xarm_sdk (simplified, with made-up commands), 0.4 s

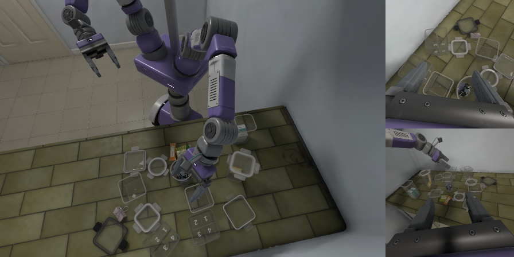R 405 46 335, 32 88 -35, 94 -34 0, 65. L 565 504 215, 64 -11 -76, -32 -94 -13, 94. Camera 632 594 802, -38 -28 -88, -57 82 -2
right.set_servo_cartesian([404.9, 45.7, 335.3, -180.0, -69.8, 70.0])
right.set_gripper_position(591)
left.set_servo_cartesian([564.7, 503.7, 215.0, -170.4, -39.3, -24.8])
left.set_gripper_position(850)

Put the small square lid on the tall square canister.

left.set_servo_cartesian([656.7, 437.3, 167.8, -176.8, -36.0, -13.6])
